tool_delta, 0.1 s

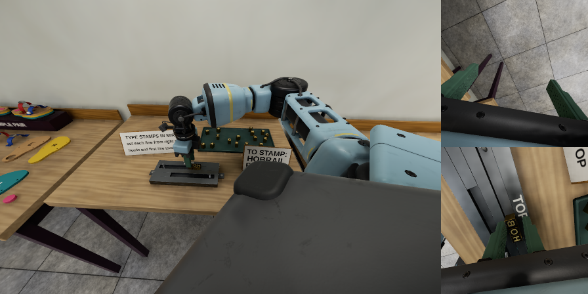R -116 411 387, -1 100 0, 15 0 99, 27. L -417 152 -122, 0 100 0, -61 0 -79, 110. Base. Head -52 41. Camera 465, 0 66 75, 100 0 0

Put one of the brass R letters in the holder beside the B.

R497524492500500541500 L500500500 B500500500 E501500
